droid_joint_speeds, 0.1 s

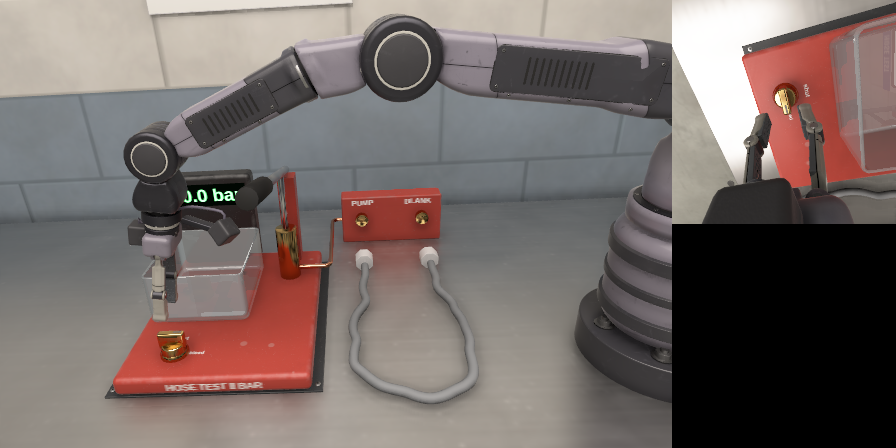R joints -46 75 39 0 57 0, 456 470 118, 11 11 -99, 72 -69 0, 30. Camera -89 667 461, 67 -62 -42, -70 -72 -5

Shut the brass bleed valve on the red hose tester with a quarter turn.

[-0.02, 0.14, 0.09, -0.08, -0.37, 0.03, 0.68]
